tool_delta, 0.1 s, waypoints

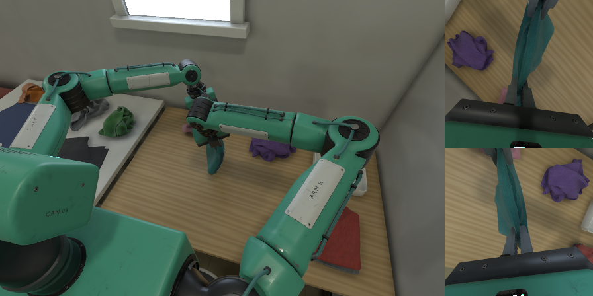R -50 636 540, 15 96 25, 95 -20 22, 7. L -83 636 667, 25 96 -15, -93 20 -30, 8. Base. Camera 871, -4 77 64, 100 5 0

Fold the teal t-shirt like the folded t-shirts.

R498527499499504483499 L507493498509496482498
